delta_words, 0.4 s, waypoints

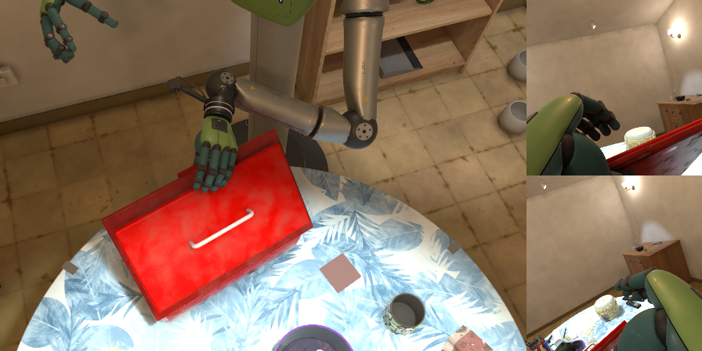R -292 782 713, 75 37 -56, -47 -30 -83, 96, tips 15 -12 123, 21 106 124, 4 106 125, -13 107 122, -28 104 102. L -98 985 519, -28 57 -77, -25 73 63, 54, tips 15 -10 125, 21 -79 126, 4 -79 125, -13 -80 122, -27 -82 109. Camera 1310, 3 88 48, 100 -4 0

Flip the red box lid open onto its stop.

R right 0 L right 52 up 43 near 75 tipaway 11 ccw 3 tipleft 8 close 14t501487498i500508498m500504499r500507500l500507500
